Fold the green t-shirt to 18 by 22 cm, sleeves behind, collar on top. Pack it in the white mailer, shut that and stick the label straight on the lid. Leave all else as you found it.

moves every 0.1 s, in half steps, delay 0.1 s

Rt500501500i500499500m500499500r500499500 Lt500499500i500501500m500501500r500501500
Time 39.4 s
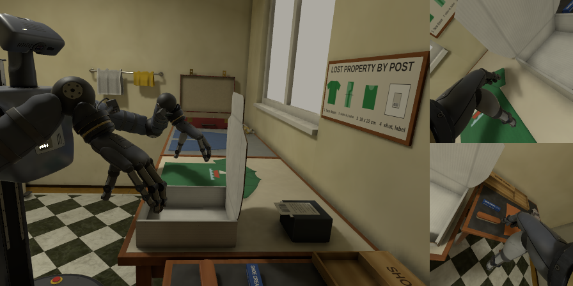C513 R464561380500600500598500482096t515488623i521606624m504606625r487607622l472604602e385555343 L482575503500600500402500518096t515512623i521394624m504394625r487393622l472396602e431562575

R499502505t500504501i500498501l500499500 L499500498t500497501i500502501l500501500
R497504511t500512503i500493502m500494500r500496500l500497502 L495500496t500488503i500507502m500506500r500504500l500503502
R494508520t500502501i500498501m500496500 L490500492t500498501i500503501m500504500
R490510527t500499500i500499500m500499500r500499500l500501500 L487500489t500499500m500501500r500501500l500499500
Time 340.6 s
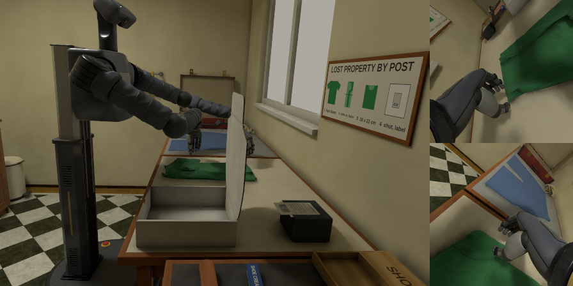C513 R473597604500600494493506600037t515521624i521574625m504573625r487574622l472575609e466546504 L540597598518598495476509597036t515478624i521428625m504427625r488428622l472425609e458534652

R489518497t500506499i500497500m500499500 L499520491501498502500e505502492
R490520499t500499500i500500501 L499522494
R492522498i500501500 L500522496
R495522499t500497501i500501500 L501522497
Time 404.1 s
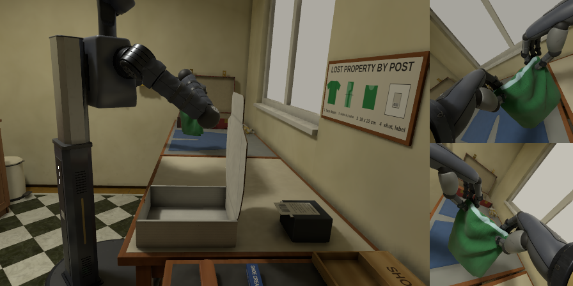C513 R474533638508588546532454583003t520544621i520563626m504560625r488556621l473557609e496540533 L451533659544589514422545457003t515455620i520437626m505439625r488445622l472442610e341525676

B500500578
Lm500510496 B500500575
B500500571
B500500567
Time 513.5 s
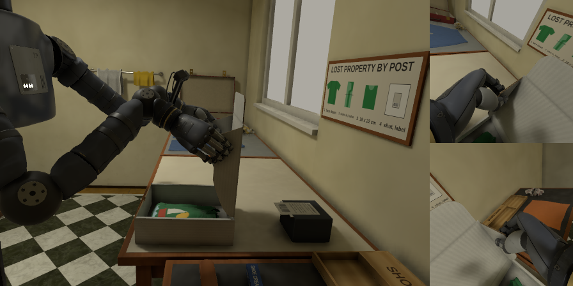C513 R510543419573557538546501411000t516540624i521554626m504553624r488552621l473552609e423556366 L506543475578557475469500405000t517461624i521445627m504448625r487450621l472451610e421545525

R498502513497492502500t500499500i499501500m500501500r501500499l500501500 L498504485501512502500t500501500i500499500m500499500r500498500l500499500
R498502513498488501500t500498500i499502500m500502500r501501499l500502500 L498504485501514502500t500502500i500498500m500497500r500497500l500497500
R498502513498486501500t500499500i500499499m500499499r501500500l500501500 L500502484501514502500t500501500i499502499m500500499r500498500l500499500
R497504514499488503500t500498500i500498499m500500499r500501500l500502500 L501502486501514502500t500502500i499502499m500500499r500498500l500498500
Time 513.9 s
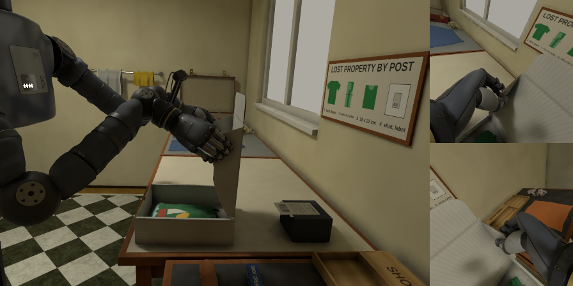C513 R510543420571557541550500413004t516539624i520559626m504556625r489553620l473553609e423556365 L506543474576557470464500407006t517462624i522438628m504444625r487448621l472449610e420545527

R497504514501488502500t500497500i500499499m500501499r500503500l500503500 L499504487500514500500t500503501i500502499m500499500r500497500l500497500
R497504514501488502500t500492501i500506499m500508500r499509500l500512500 L496504486498514501500t499511501i500492499m500491500r500488500l500486500
R497502514498488501500t500497500i500501498m500504500r499506501l500507500 L496504486499512503500t499505500i500502497m500496499r500494500l499491500
R497502514498488501500t499491500i500506498m500511500r499511501l500510500 L499504487501512502500t499509500i500498496m501490499r500490500l500487500
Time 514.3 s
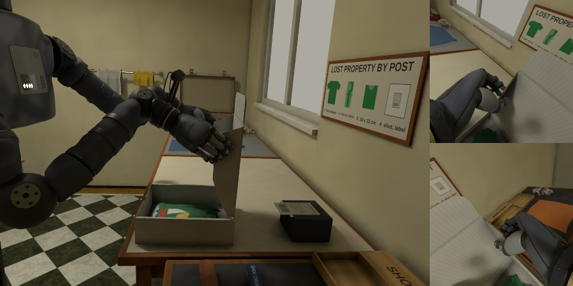C513 R509543422568557546556500417015t516534624i521566626m504562625r488558620l473560609e423556364 L505543472574557464456500410020t516469625i521430627m504438625r487440621l472441610e419545529

R498504513501488502500t499497500i500499498m500506500r500505501l500505500 L500504488501514502500t499501500i500505496m501495499r500496500l501494500
R496502512501488502500t499492500i501503498m500510499r500509500l500509500 L497502488501514502500t499505500i500500497m501490500r500492500l501491500
R496500512500486500500i501500499m500505500r500505500 L494502487500512500500t500504500m500496501r500494500l500494499e498492513
R496502512500486500500t500493500i501502499r500507500l500507500 L495502484500512500500t500506500i500502498m499497501r500493500l500493499
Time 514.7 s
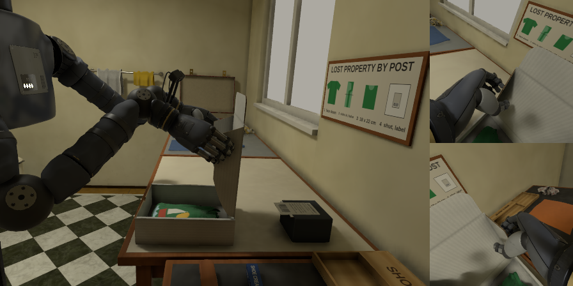C513 R508543424564557551563500422033t515526624i521575624m504573624r488569621l473571609e422556361 L504543470571557459449500414034t515475624i521423624m505428625r487431621l472429609e417544532

R496500512498488501500t500494500m500501501r500505500l500506500 L496500486501514502500t500506500i500504499m499498501r500495500l500494500
R496500512498488501500t500494500i500499500m500502500r500505500l500505500e502494487 L496500486501514502500t500505500i500505499m500497500r500495500l500495500
R496500512500486500500t500495500i500498500m500503500r500504500l500504500e502492485 L496502486501514502500t500504500m500497500l500496500
R494500513500486500500t500495500i500499501m500504500r500504500l500504500 L495502484500514500500t500504500i501506500m500496500r500496500l500496500
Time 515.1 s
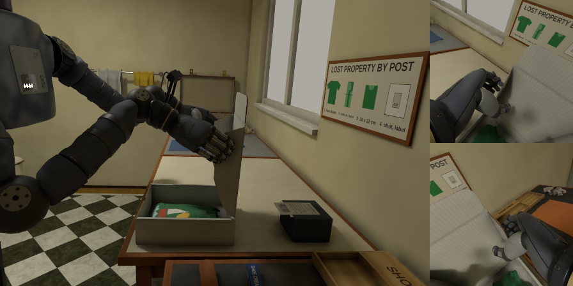C513 R507543425560557556568500427045t515519624i521581624m504576625r488575621l473577609e422555358 L504543469567558454443500418045t515481624i520418624m504425626r487425621l472422609e416543534

R494500513500488500500t500496500m500504500r500504500l500504500 L495502484498514501500t500504500r500497500
R494502513501488502500t500496500i501497501m500503500r500505500l500504500 L495502484499514503500t500505500i501507501m500496500r500496500l500496500
R494502513501486502500t501496500m500503500r500504500l500504500 L493502485501514502500i501509501
R494502513498486501500t501495500i501495500m500503500r500504500l500504500 L495502484500516500500t500505500i501507501m500496500r500495500l500496500
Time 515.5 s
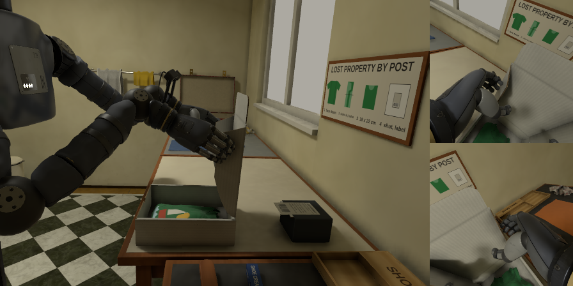C513 R506543426556557560573500432055t515514624i521587625m504581625r488581621l472582609e421555356 L502543467564558449437500422054t515486624i520415625m504420626r487420621l472418609e415542536

R495502515498486501500m500503500r500504500l500504500 L496504486500516500500t500503500i501509500
R495502515501486502500t500496500i501494500m500504500r500505500l500504500 L496504489501514502500t500505500i501505500m500495500r500495500l501498500
R494502513500486500500t500497500i501493500 L496502489501512502500t500502500i501504500m500498500r500498500l500498500
R494502506t500495500i500497501m500505500r500504500l501502500 L496502493500510500500t500505500i501498500m500495500r500495500l501497500
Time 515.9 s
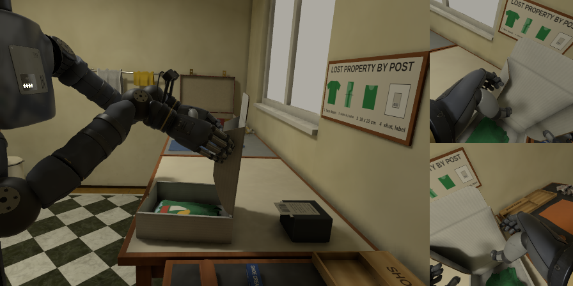C513 R504543428551557564578500438061t515509624i522586625m504585625r488586621l472588609e421554354 L501543465559558444431500428058t515491624i521419625m504416626r487415621l473414609e414541538

R496502500t500498500i500497501m500502500r500501500l500501500 L496502498t500501500i501498500m500499500r500499500l500498500
R496500498t500495500i500505500m500505500r500505500l500504499 L495502503t500506500i500491500m500494500r500494500l500497500
R495500496t500498500i500504499m500501500r500502500l500502499 L495500503t500501500i499495500m500499500r500499500
R495500496t500494500i499508499m500505500r500506500l500505498 L495500503t500507500i499491500m500494500r500494500l500495498
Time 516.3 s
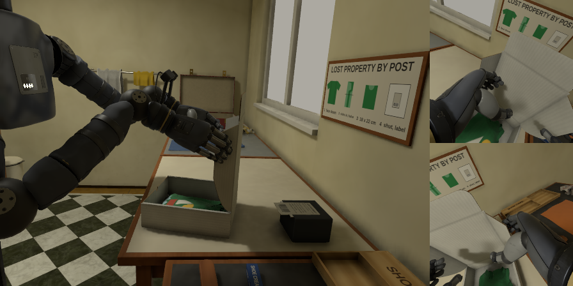C513 R503543428550558565579500439068t515505624i522587625m504589625r488590621l472591609e420554353 L500543465558557442429500429068t515495624i521413626m504411626r487411621l472410609e413541539

R497500495t500498500i499503500m500501500r500501500l500502499 L495500503t500502500i500497500m500498500r500498500l500497499
R497500495t500494500i500507500m500506500r500506500l500505498 L496500505t500507500i500493500m500493500r500493500l500494498
R495500496t500498500i500502500m500502500r500501500l500501500 L496500505t500503500i500497500m500497500r500497500l500497499
R495498496t500494500i500506500m500507500r500506500l500504498 L496500505t500506500i500493500m500494500r500494500l500495498
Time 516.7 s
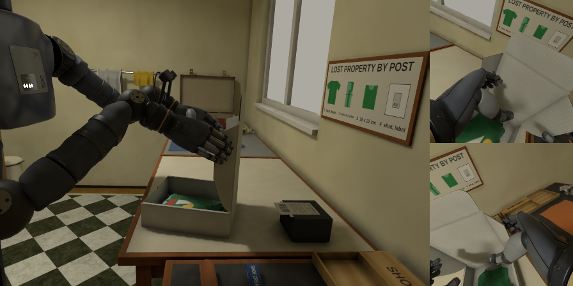C513 R503543427550558565579500439078t515500624i521594625m504593625r488594622l472595607e420555352 L499543466558557442429500429079t515500625i521406626m504406626r487405621l472405607e412541540

R495498496t500498500i500502500m500502500r500502500l500501499 L495500503i500497500m500497500r500497500l500497499
R495500496t500494500i500506500m500506500r500506500l500505498 L495500503t500506500i500495500m500494500r500494500l500495498
R497500495t500498500i500502500m500502500r500502500l499505498 L495500503t501503500m500496500r500497500
R497500495t500494499i500504500m500506500r500506500l499507497 L495500503t501504499i500495499m500494499r500495500l500496498
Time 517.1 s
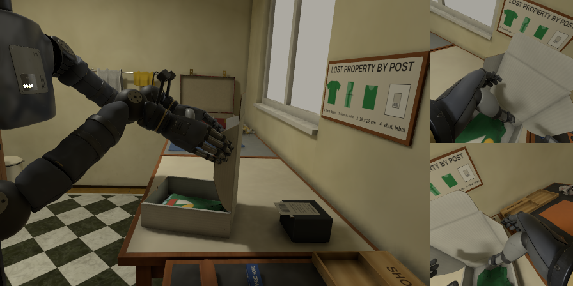C513 R502543426550558565579500439090t515494624i521600625m504599625r487600622l472598606e419555351 L498543467558558442429500429093t515507624i521399626m504400626r487399622l473401605e411541541

R495500496t500498500m500503500r500503500l500504498 L495500503
R495500496t500494499i500505499m500506500r500506500l500505497 L496500505t500505499i500496499m500495500r501495500l499496498
R495500496i500504499 L496500505i500497499
Ll500498499
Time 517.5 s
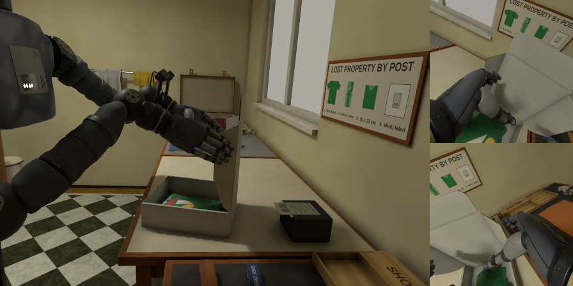C513 R501543425550558565579500439096t515489623i521604625m504604625r487605622l472602604e418555350 L497543467558558442429500429096t515511623i521395624m503394625r487394622l472397603e410541542

R499500498 L498498501
hold
hold
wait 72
L498492501501504502500t500499500i500497499m501501500r500501500
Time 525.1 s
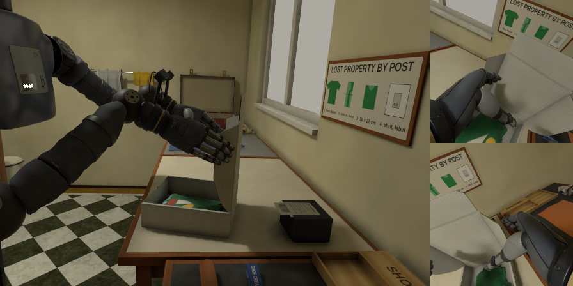C513 R501543425550558565579500439096t515488623i521606624m504606625r487607622l472602603e418555350 L497543468558558442429500429096t515512623i521398625m503393626r488393622l472396602e410541542

L499482503504508502500t500498501i500499500m501503500r500502500l500502501
L499470503508512502500e511470519
L499462503509516504500t500497501i500502500m500503500r500503500l500502501e514460524
L500456504511520503500m500502500l500501501
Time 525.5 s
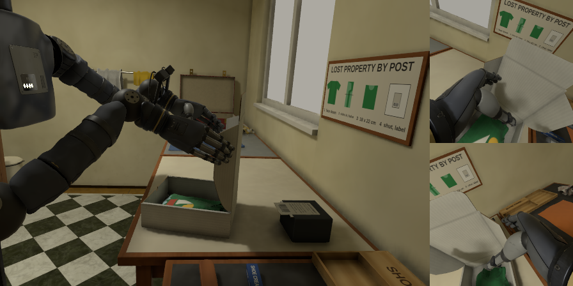C513 R501543425550558565579500439096t515488623i521606624m504606625r487607622l472602603e418555350 L497537468551562440423502436096t515510624i521398625m504397625r488396622l472398603e412535546

L500450504513522502500t500496501i500503500m500503500r500504500
L500446504513524502500t500494501i500502501m500501500l500502501
L500446504514524501500t500489502i500505501m500502500r500504500l500504502
L502448503514522501500t500499500i500501500m499500500
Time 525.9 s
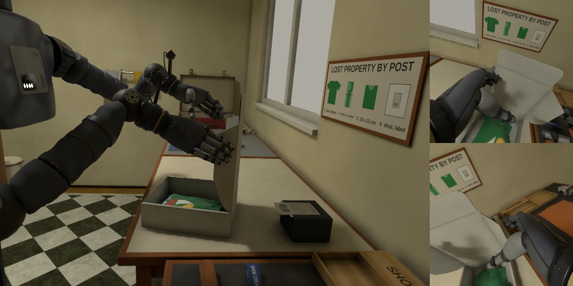C513 R501543425550558565579500439096t515488623i521606624m504606625r487607622l472602603e418555350 L496526469540568439413507451088t515503625i521401626m504399625r488400622l472400605e415525550

L504448500516522500500t500496501i500503500m500502500r499504500l500504502
L512444500515522498500t500502499i500500499m500503500l500499500
L519440500517522497500t500499499i500503500m500505500r500505500l500501501e524452502
L525438499516522495500i500503500m500505500l500503501
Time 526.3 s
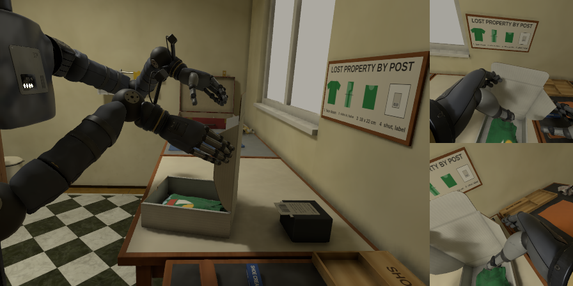C513 R501543425550558565579500439096t515488623i521606624m504606625r487607622l472602603e418555350 L498516469532574441407512465084t515501625i521404626m504401625r487404621l472402606e418519551

L531440500516522495500t500498500i500504500m500505500r500505500l500504502
L535450500516522495500t500496500m500505500l500501501
L538458501516522495500i500503500m500505500r500505500l500505502
L539472500515522498500t500497500i500504500m500505500l500504502
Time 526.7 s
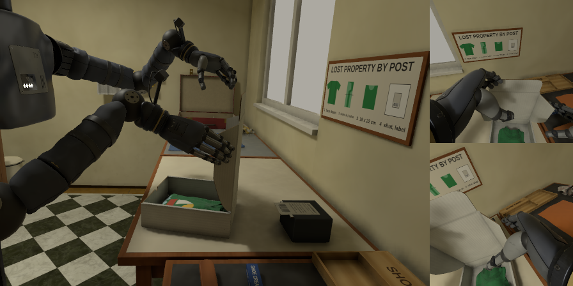C513 R500543425550558565579500439096t515488623i521606624m504606625r487607622l472602603e418555350 L505505469525580446403519483075t515498625i521408626m504408625r487409621l472406607e424510549

L541484499513522499500t500497500m500505500r500505500l500505501
L545496496513522502500t499497500i500504500m500505500l500504500
L551502495514522503500t500493500i500504500m500505500r500505500l500505500
L552504494512520504500t500497500i500504500m500505500
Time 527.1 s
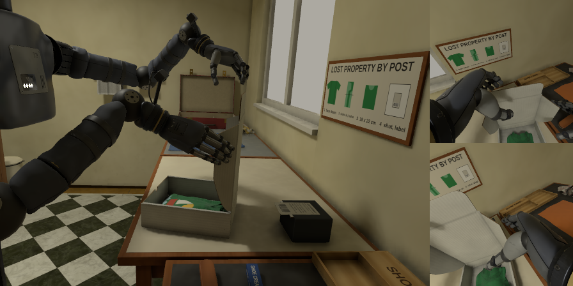C513 R500543425550558565579500439096t515488623i521606624m504606625r487607622l472602603e418555350 L514502469515586451402519501066t515495625i521413626m504414625r487415621l472413609e430505544

L548506494510516505500t500497500i500504500m500505500r500503500l500503500
L537508496508512505500t500497500i500504500m500503500r500502500
L526508496507508503500i500504500m500502500r500502500l500502500
L512508497504504502500t500496500i500503500
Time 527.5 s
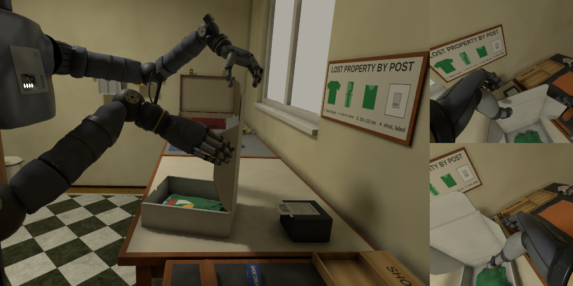C513 R501543425550558565579500439096t515488623i521606624m504606625r487607622l472602603e418555350 L523504468506589455402514514056t515490625i521418626m504419625r488419622l472417609e437501536

L504508495t500496500i500504500m500503500r500503500l500503500
L501512495501500502500t500496500
L500518493499500503500t500496500i500505500m500505500r500505500l500504500
L501522490500500504500t500495500
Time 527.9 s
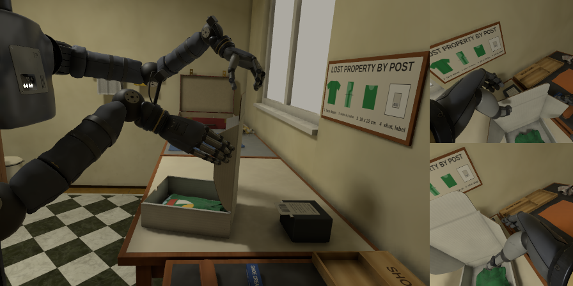C513 R500543425550558565579500439096t515488623i521606624m504606625r487607622l472602603e418555350 L524507467504590456402512516047t515485625i521423626m504423625r488422622l472421609e439502533

L502524487t500496499m500501499r500505500l500505500
L502524487500500504500t500489498i500506499m500503499
L502524487500500504500t500496500i500505500m500505500r500504500l500504500e503504493
L503522489500500504500t500497501m500504501e502498496
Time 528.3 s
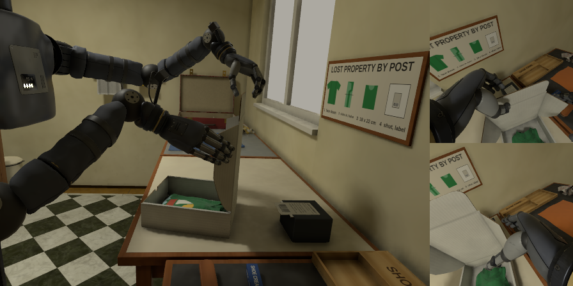C513 R501543425550558565579500439096t515488623i521606624m504606625r487607622l472602603e418555350 L524511464501590457402509516035t515477624i521428625m504426625r488427622l472425609e439503532

L501520490t500499501i500502500m500504501r500503500l500503500e502502496
L500514493501500502500t500495499i500504499m500501499e503506493
L500510496t500499500i500501500m500501500e502502496
L501504497e501502497
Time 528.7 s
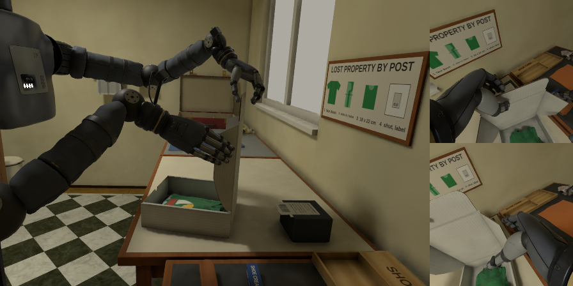C513 R501543425550558565579500439096t515488623i521606624m504606625r487607622l472602603e418555350 L525515462499590457402507516027t515474624i521433625m504430625r488431622l472429609e440504531

hold
Lm500501500
Lt500497500i500503500m500504500r500503500l500503500
Lt500494499i500504499m500502499
Lt500497500i500502500m500502500
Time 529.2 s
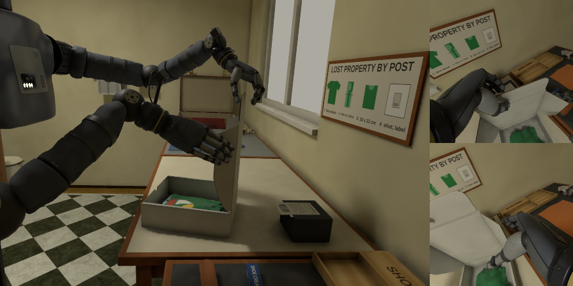C513 R501543425550558565579500439096t515488623i521606624m504606625r487607622l472602603e418555350 L525515462499590457402507516026t515474625i521433626m504433626r488432622l472430609e440504530

hold
Lt500498500i500503500m500504500r500504500l500504500
Lt500496500i500505500m500505500r500505500l500505500
Lt500496500i500505500m500505500r500505500l500505500
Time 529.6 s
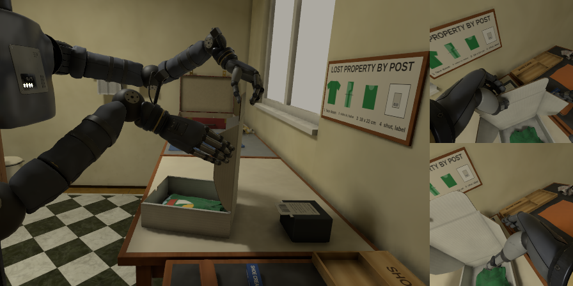C513 R501543425550558565579500439096t515488623i521606624m504606625r487607622l472602603e418555350 L525515462499590457402507516020t515470624i521436625m504436625r488436622l472434609e440504530

Lt500496500i500505500m500505500r500505500l500505500
Lt500496500i500505500m500505500r500505500l500505500
Lt500495500i500505500m500505500r500505500l501505500
Lt500495500i500505500m500505500r500505500l501505500
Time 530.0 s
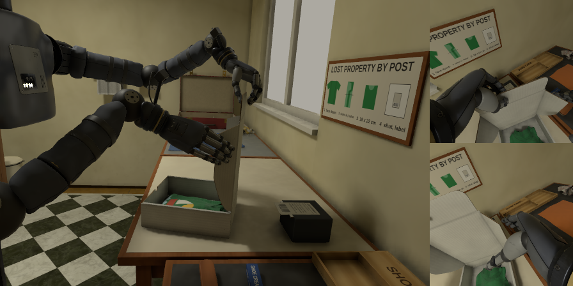C513 R501543425550558565579500439096t515488623i521606624m504606625r487607622l472602603e418555350 L525515462499590457402507516009t515466625i521442626m504442625r488442622l472440609e440504530

Lt500495500i500506500m500505500r500505500l500505500
Lt500495500i500505500m500505500r500505500l500505500
Lt500496499i500503499m500501499r500506500l500506500
Lt501488495i500506497m500502498l500504500
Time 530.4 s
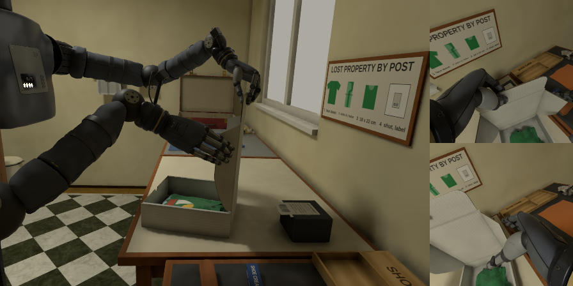C513 R501543425550558565579500439096t515488623i521606624m504606625r487607622l472602603e418555350 L525515462500590457402507516000t515462625i521447626m504447626r488448622l472447609e440504530

Lt502480491i499509495m500503497r500503499
Lt502478491i499510496m500504498r501504498
Lt502478491i499510496m500504498l501502499
hold
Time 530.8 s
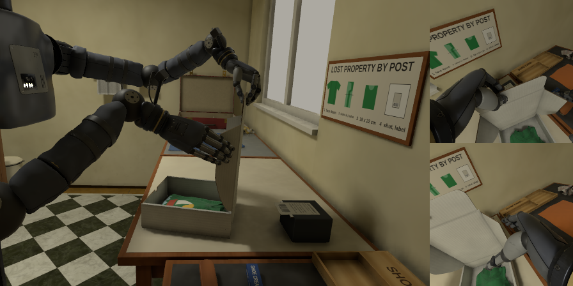C513 R501543425550558565579500439096t515488623i521606624m504606625r487607622l472602603e418555350 L525516462499591458402507516000t515461624i521448625m504448624r487449622l472449610e440504530

hold
hold
hold
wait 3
L497500499501498497500
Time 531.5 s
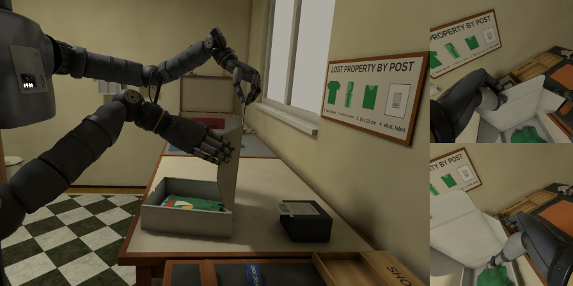C513 R501543425550558565579500439096t515488623i521606624m504606625r487607622l472602603e418555350 L525516462499590457402507516000t515460624i521447625m504448624r488450622l472450609e440504530

L496500500499498494500
L494500501497500488500
L494500501499500482500
L491500501499500479500
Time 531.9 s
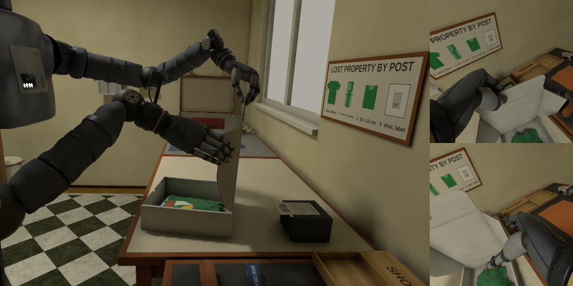C513 R501543425550558565579500439096t515488623i521606624m504606625r487607622l472602603e418555350 L524516462506590456402514516000t515460624i521447625m504448624r488450622l472450609e438507534

L488500500498500478500
L487502501497500476500t501480492i499512495
L487502501497500476500
L487502501497500476500
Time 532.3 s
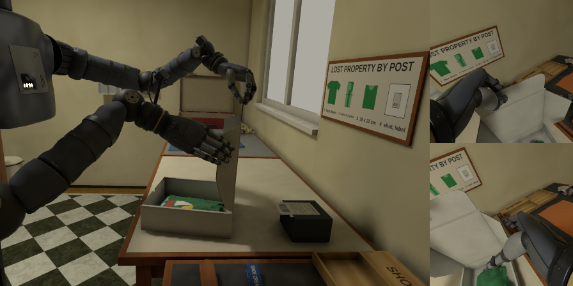C513 R501543425550558565579500439096t515488623i521606624m504606625r487607622l472602603e418555350 L523516463519587455405529515000t516460624i520446626m504448624r488450622l472450609e434510538

L488504500497498476500
L487506501497498476500
L487506501499500475500t501481492i500514494r500503498
L487508501499500475500
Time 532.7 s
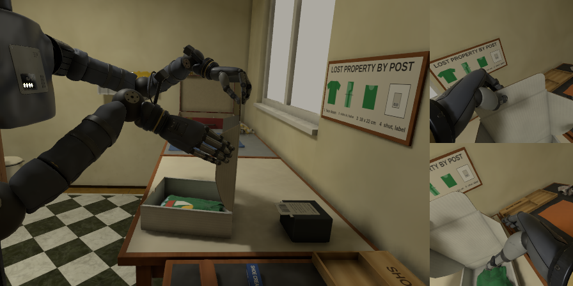C513 R500543425550558565579500439096t515488623i521606624m504606625r487607622l472602603e418555350 L520516463537581454413548514000t516460624i520446626m504448624r488451622l472450609e427518543

L487512501497500476500
L486514499497500476500
L486516499498500478500
L487518501498498478500
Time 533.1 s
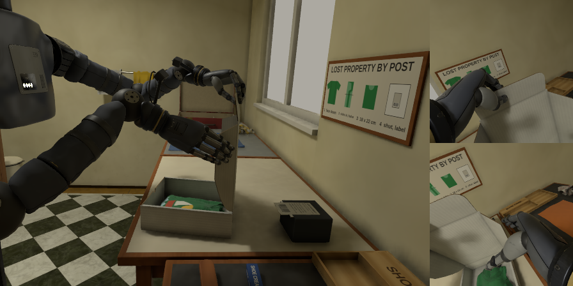C513 R500543425550558565579500439096t515488623i521606624m504606625r487607622l472602603e418555350 L517516463551572452424563514000t516459624i520445626m504448624r487451621l472450609e421525545

L490522499499498475500
L493526500499500475500t500482493i500516494
L495528499498500478500
L495530499498498478500
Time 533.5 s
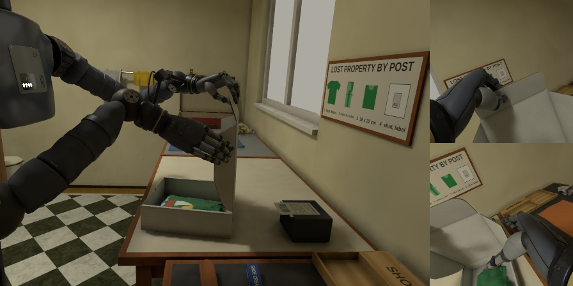C513 R500543425550558565579500439096t515488623i521606624m504606625r487607622l472602603e418555350 L514517463562561451435575513000t516459624i520445626m504448624r487451621l472450609e416533544

L496530498498498478500t499484493i499517493l500501500
L497532499497498479500
L499534498497498479500
L499536498498498478500
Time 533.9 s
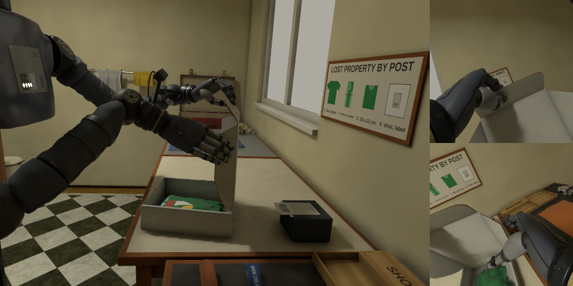C513 R500543425550558565579500439096t515488623i521606624m504606625r487607622l472602603e418555350 L512519464572548450450586511000t516458623i519445626m504447625r487450622l472449609e409544540

L500536500497498479500
L502536499497500479500
L504536500497500479500
L504534500497498479500
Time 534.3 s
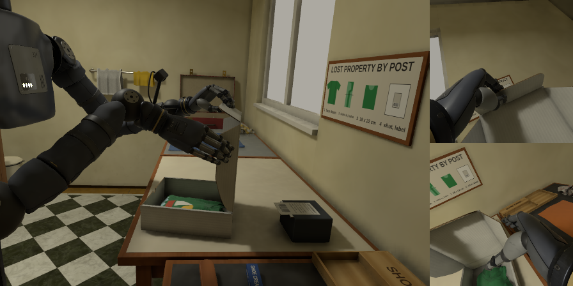C513 R500543425550558565579500439096t515488623i521606624m504606625r487607622l472602603e418555350 L511523464580533449467594510000t515459623i519446626m504447625r487449622l471449609e402555531

L504534500497498479500
L504534500497498479500t500483493i501513494r502506497
L504534500498500480500
L506530499499500482500e494520452
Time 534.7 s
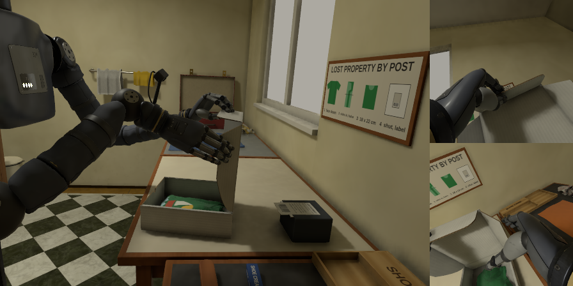C513 R500543425550558565579500439096t515488623i521606624m504606625r487607622l472602603e418555350 L511527464585515449487599508000t515460624i520447625m504447625r487448622l471449609e397564517

L508528498498500485500i499511496r501505497e498516454
R502500499 L508524498496500489500e501510467
L506520499496500493500
hold
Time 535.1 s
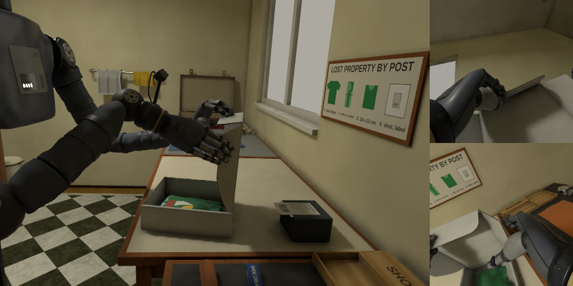C513 R500543425550558565579500439096t515488623i521606624m504606625r487607622l472602603e418555350 L511530464586503449500600507000t514461624i520448625m504447625r487447622l472449609e397566510

hold
hold
L507514500499500498500
L509518499499500491500
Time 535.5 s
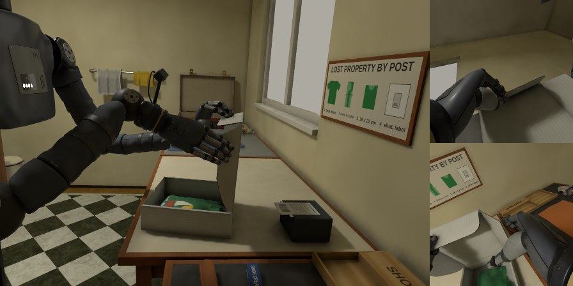C513 R500543425550558565579500439096t515488623i521606624m504606625r487607622l472602603e418555350 L511530464586502449501600506000t514461624i520448625m504447625r487447622l472449609e397566510

L511520498498498489500
L511522498497500490500
L509522499497500490500
L509520499498500492500
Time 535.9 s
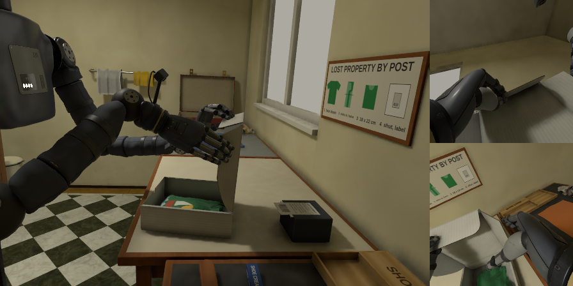C513 R500543425550558565579500439096t515488623i521606624m504606625r487607622l472602603e418555350 L512532464586492449513599505000t514461624i520448625m504447625r487447622l472449609e400566505

L509516499498500497500
Lt501486495i500508497m500504499r501504498
L504508500499500510500t500495499i500503499m500501500r500501499l500501500
L500504500500500516500t500501500i500499500m500499500r500499500l500499500
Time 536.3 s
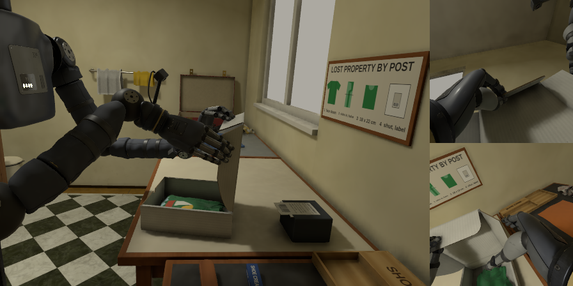C513 R500543425550558565579500439096t515488623i521606624m504606625r487607622l472602603e418555350 L513533464585488449517598505000t514461624i520447625m504446625r487447622l471449610e400566505

L497498499501500521500t500502500i500498500m500498500r500498500l499498500
L497492499501500525500t500503500i500497500m500497500r500497500l501498499
L499490498502500527500t500504500i500496500m500496500r500497500l499496500
L500490500501500525500t500511500i500487499m500487500r500488500l501480500
